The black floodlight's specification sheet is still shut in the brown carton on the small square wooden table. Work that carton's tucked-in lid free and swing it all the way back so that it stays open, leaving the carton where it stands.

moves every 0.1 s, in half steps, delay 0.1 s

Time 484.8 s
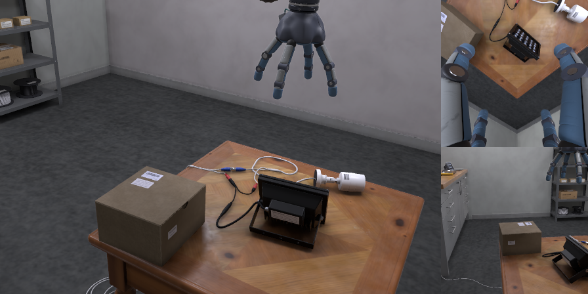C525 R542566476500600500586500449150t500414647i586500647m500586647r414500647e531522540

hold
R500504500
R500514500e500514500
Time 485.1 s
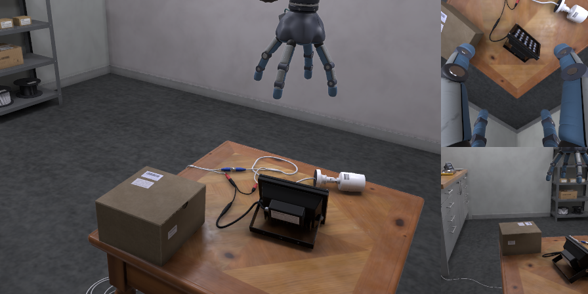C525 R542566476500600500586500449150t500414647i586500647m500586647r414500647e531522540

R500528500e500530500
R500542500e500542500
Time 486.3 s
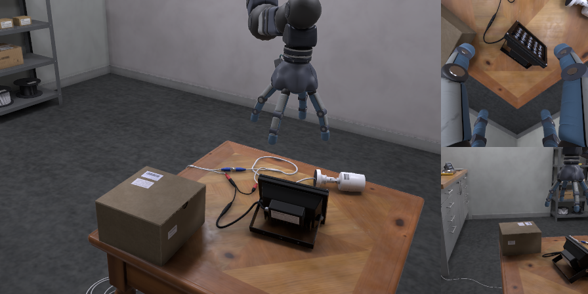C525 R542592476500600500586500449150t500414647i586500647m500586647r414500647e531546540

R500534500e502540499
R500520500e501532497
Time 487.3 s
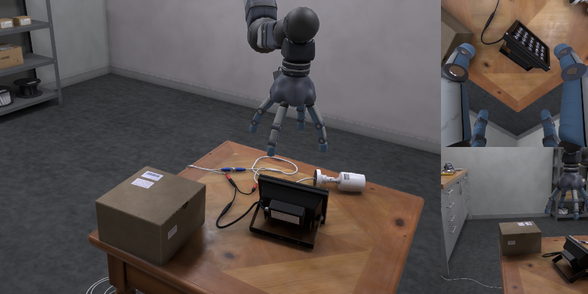C525 R542598476500600500586500449150t500414646i586500647m500586647r414500647e531554540

Rt500477484i524500485m500524485r476500485
Rt500480484i521500485m500521485r479500485
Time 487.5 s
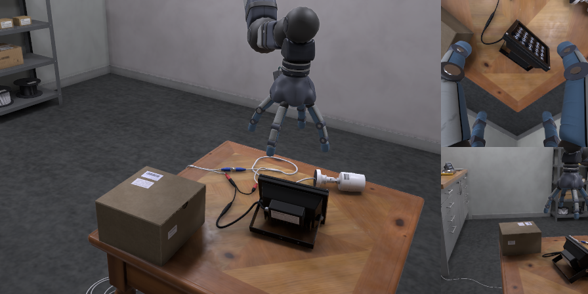C525 R542599476500600500586500449150t500407643i593500643m500593643r407500643e531554540

hold
hold
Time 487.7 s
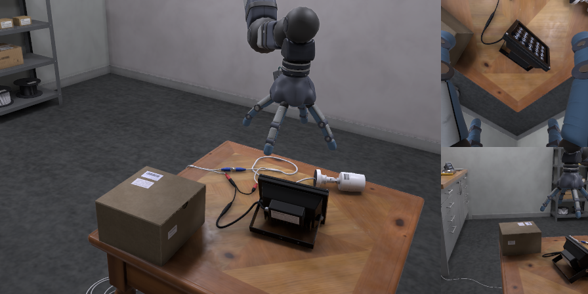C525 R542599476500600500586500449150t500391632i608500634m500608634r392500634e531554540

hold
hold
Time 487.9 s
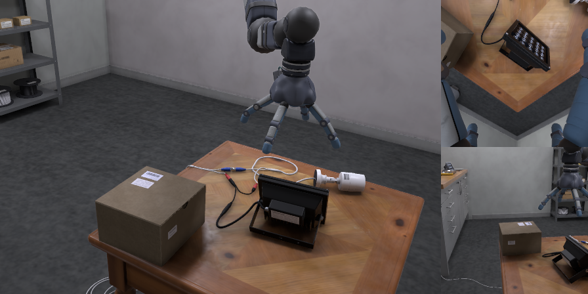C525 R542599476500600500586500449150t500388627i612500630m500612630r388500630e531554540

R498504497497508499500
R494508490495518498500
R489514481487532498500
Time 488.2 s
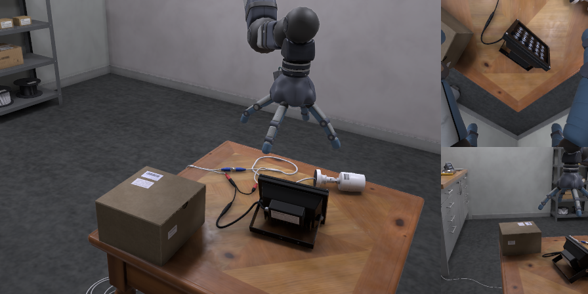C525 R542599476500600499585499447150t500388627i612500630m500612630r388500630e531555540

R484518472481546495500
R481520469478558489500
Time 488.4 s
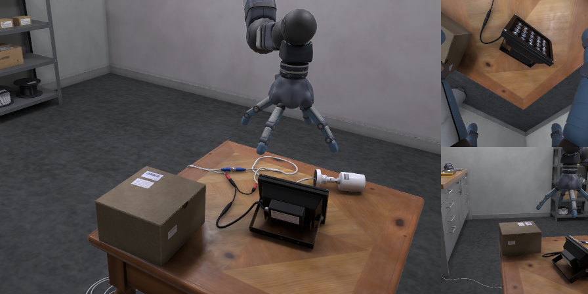C525 R541600474501600495578496438150t500388627i612500630m500612630r388500630e530555540

R478516464477564488500
R477514467476566486500
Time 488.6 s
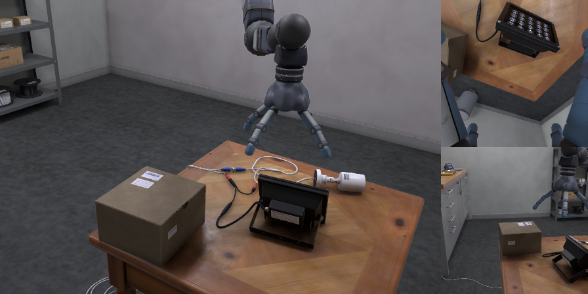C525 R540602471502599489568491427150t500388627i612500630m500612630r388500630e529557542

R474510469475564484500
R474508473475564480500
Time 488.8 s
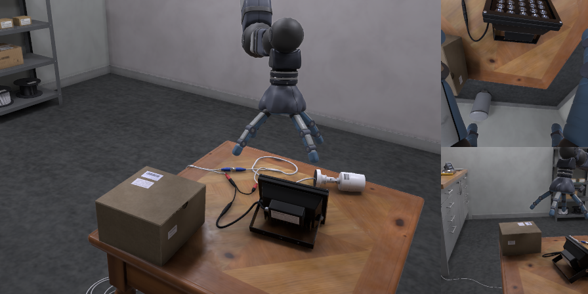C525 R537603467503598480548481414150t500388627i612500630m500612630r388500630e527559544

R475502475474564478500
R473500481476562477500
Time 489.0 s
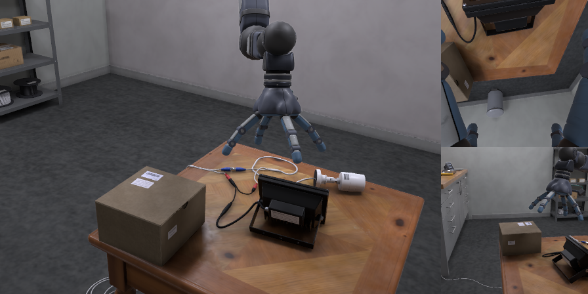C525 R534604463504595468518468407150t500388627i612500630m500612630r388500630e526562547

R470498482477562474500
R466496484477562471500e483520532
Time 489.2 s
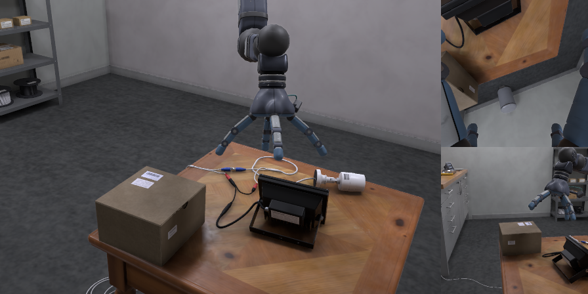C525 R532604461503592461499461408150t500388627i612500630m500612630r388500630e525564550

R461496487478560469500
R455496493478560469500
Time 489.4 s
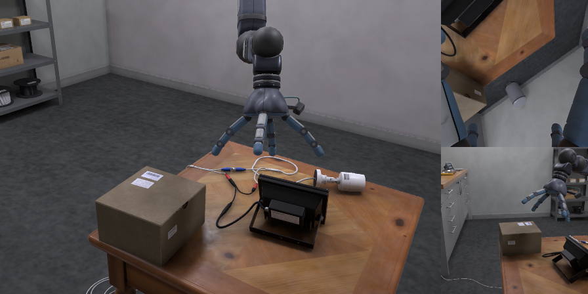C525 R528604458502587451468454417150t500388627i612500630m500612630r388500630e523566554

R454496496480560468500
R445496501480560468500
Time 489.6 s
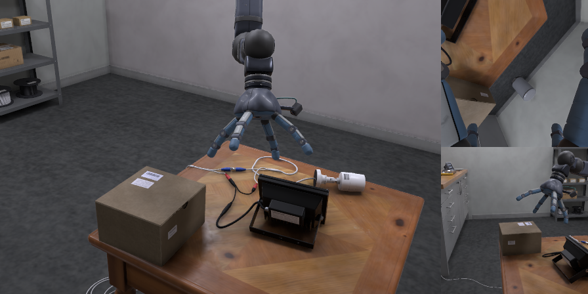C525 R522603457501583444446453430150t500388627i612500630m500612630r388500630e521568557

R436498504480560468500
R432506510483562469500
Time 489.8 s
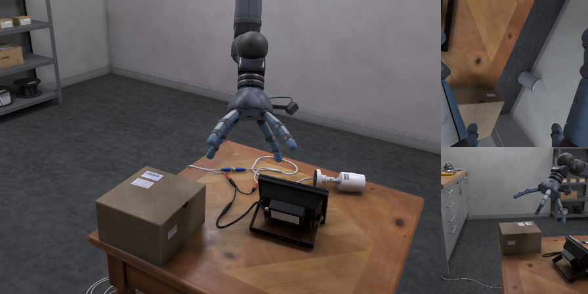C525 R517602457497579438426457448150t500388627i612500630m500612630r388500630e520570560

R427510513484562470500
R420516521486562471500
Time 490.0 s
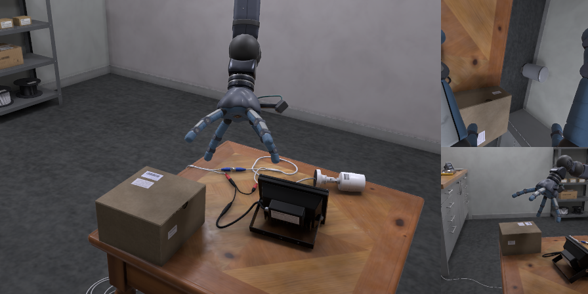C525 R509603458492575435412464469150t500388627i612500630m500612630r388500630e519571563

R416524530489564472500
R413532537490566474500
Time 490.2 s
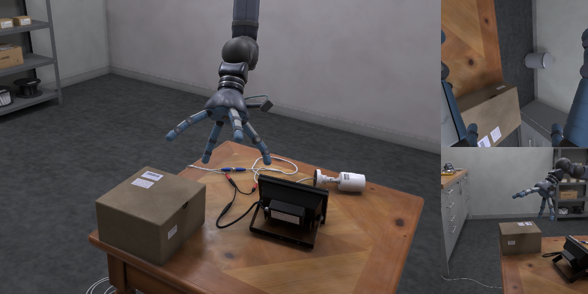C525 R501604460485573433404473492150t500388627i612500630m500612630r388500630e519572566

R413542546493566474500
R415550554497562479500
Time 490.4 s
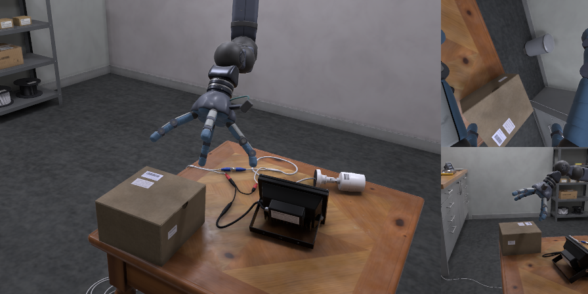C525 R491607463477572435403484517150t500388627i612500630m500612630r388500630e518573568

R422554557501558481500
R434554557503554485500
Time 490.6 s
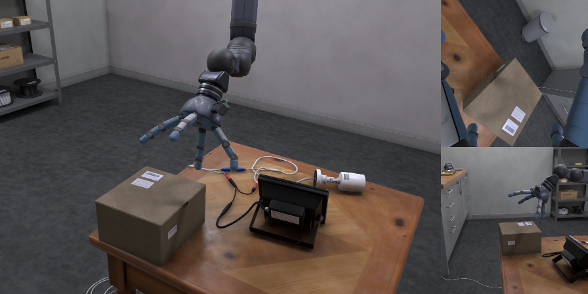C525 R482612469469574440408493540150t500388627i612500630m500612630r388500630e517574569

R446548555505546488500
R463536541505532493500
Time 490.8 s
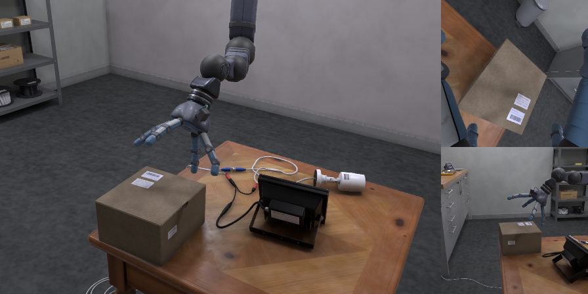C525 R474618476462577448418498557150t500388627i612500630m500612630r388500630e517574570

R478524526504520495500
R492510511
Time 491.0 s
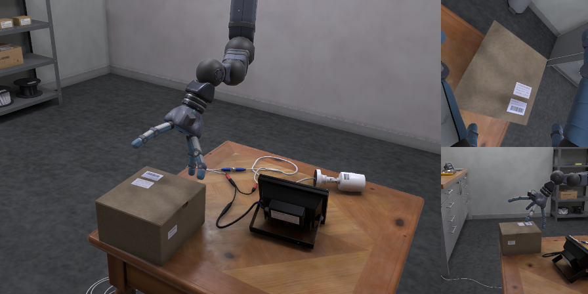C525 R470623481458579455426500567150t500388627i612500630m500612630r388500630e516574569

hold
hold
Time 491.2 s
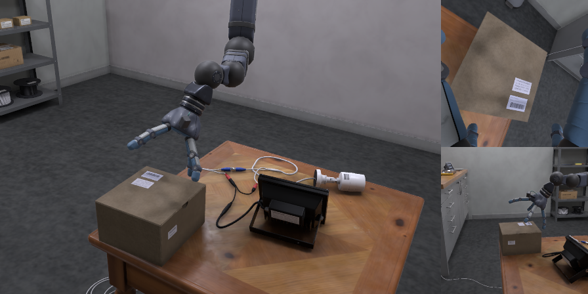C525 R469624482457580457429500570150t500388627i612500630m500612630r388500630e516573569

hold
R499510498
R498520497
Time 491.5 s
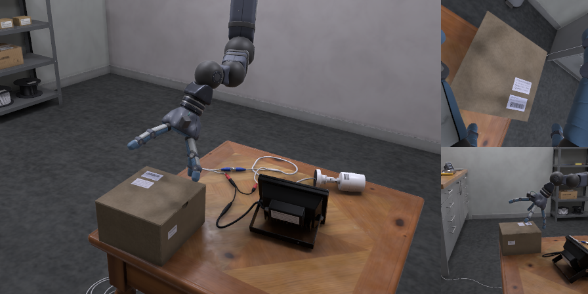C525 R469624483457580457429500570150t500388627i612500630m500612630r388500630e516573569

R497534495
R498546492
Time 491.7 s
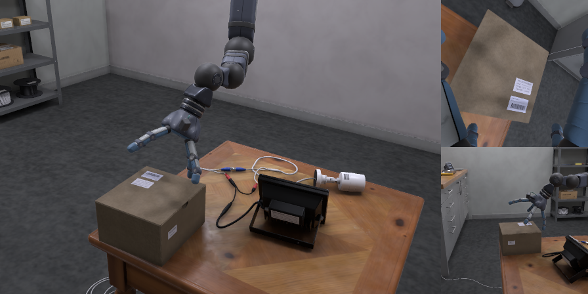C525 R468626482457580457429500570150t500388627i612500630m500612630r388500630e516573569

R498550492
R499546494
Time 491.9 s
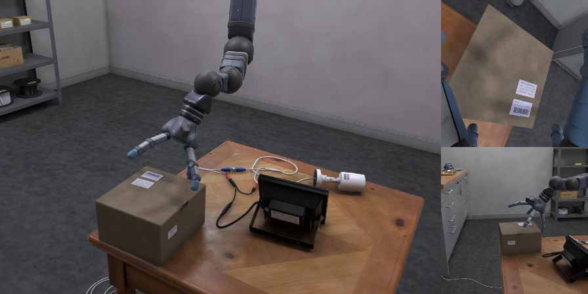C525 R468631481457580457429499570150t500388627i612500630m500612630r388500630e516573569

R499540494
R499534494
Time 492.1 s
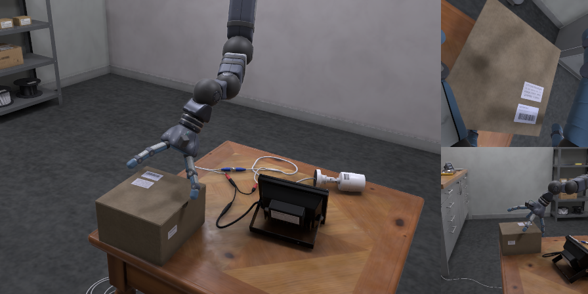C525 R468636481457580457429499570150t500388627i612500630m500612630r388500630e515573568

R498524497
R499514498
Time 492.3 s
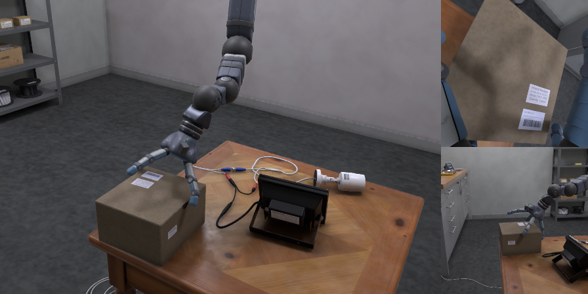C525 R468640480457580457429500570150t500388627i612500630m500612630r388500630e515572566

R500506500
Rm499502498
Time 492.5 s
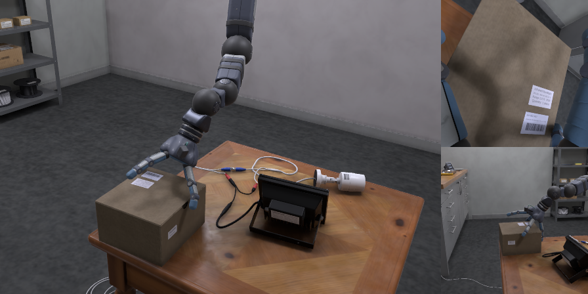C525 R468641480457580457429499570150t500388627i612500630m501613630r388500630e514572566

Rm499503498
hold
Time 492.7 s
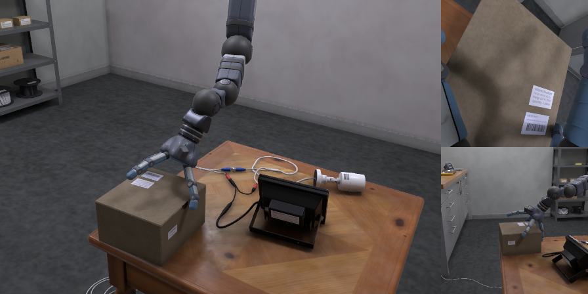C525 R468642480457580457429499570150t500388627i612500630m501613629r388500630e514572566

Rm499501500
Rt500503503m499495504
Rt500511510i502500499m499486511r498500499
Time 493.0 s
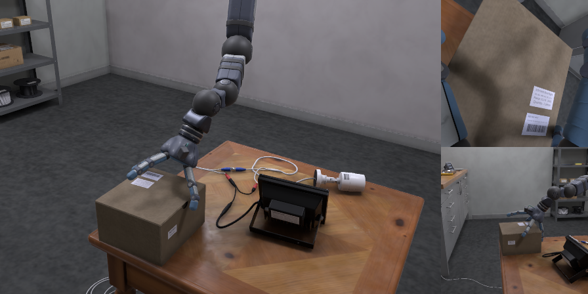C525 R468642480457580457429499570150t500388627i612500630m501616627r388500630e514572566

Rt500520516i500500501m499476516r500500501
Rt500523515m499474516
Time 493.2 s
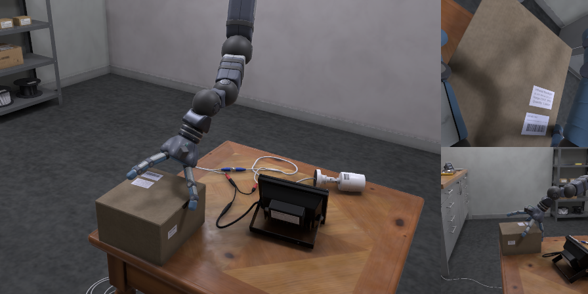C525 R468642480457580457429499570150t500391631i613500629m501613630r387500629e514572566

Rt500517510i501500500m499477513r499500500
Rt500515508
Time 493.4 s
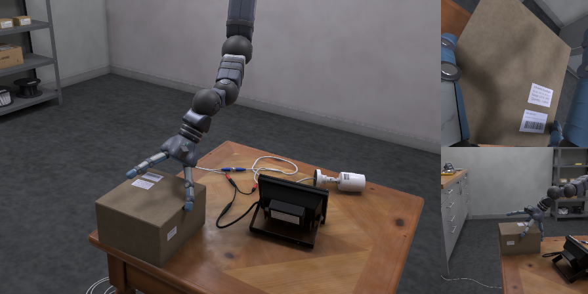C525 R468641480457579457429499570150t500398637i614500629m501608634r386500629e514572566

R499506503t500517509i501500499m498472515r499500499
Rt500519510m497467517
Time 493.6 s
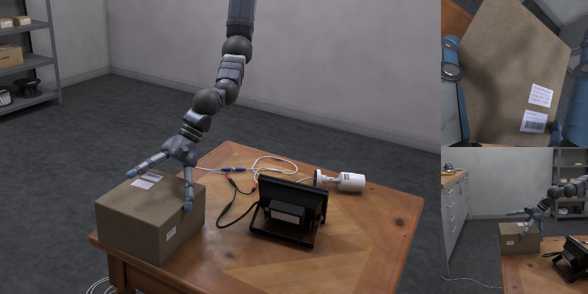C525 R468641479457579457428499570150t500400639i615500629m502608634r385500629e514572566

Rt500522510m497462518
R504508503500500496500t500523510m496457519
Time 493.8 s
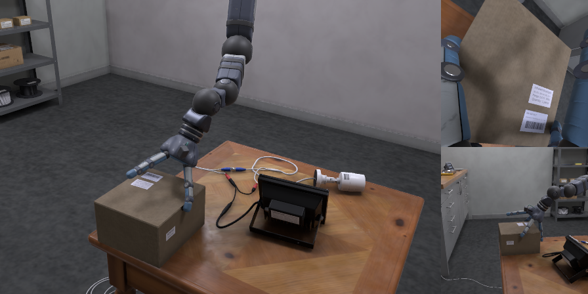C525 R468641479457579457428499570150t500401640i614500629m502609633r386500629e514572566

R509510500498502492500t500525510m496452520
R512510498496502489500t500525510m495447520
